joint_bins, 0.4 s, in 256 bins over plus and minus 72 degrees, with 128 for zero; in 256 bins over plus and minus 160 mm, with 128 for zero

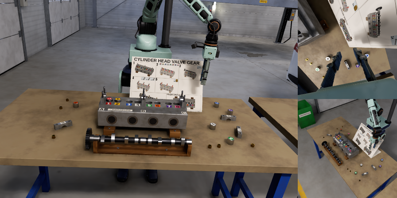R joints -6 40 47 107 -38 52 -7, 381 306 1002, -1 -3 -100, -98 19 0, 48. Torso joints 447. Base. Camera 1583 -66 1387, -92 7 -39, 4 100 7

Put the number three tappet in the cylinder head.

105 138 124 120 123 126 152 90 128 128 128 128
